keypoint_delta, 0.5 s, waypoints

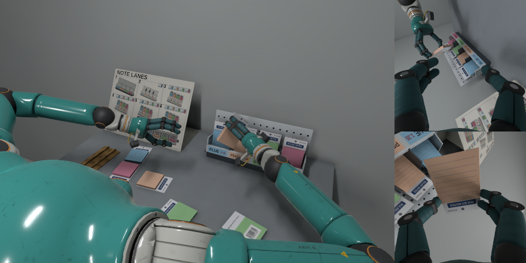R 137 474 759, -32 3 95, -68 -71 -20, 69, tips 0 -44 146, 12 43 147, -12 42 147. L -92 511 764, 93 36 4, -35 87 34, 81, tips 0 50 146, 12 -48 147, -12 -49 147. Base. Camera 690, 0 54 84, 100 1 0

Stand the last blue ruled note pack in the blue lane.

R461509556639480468624558542t500511499i500489499m500491499 L482481544337563564443668542t500500500i500500500m500500500 B500500500
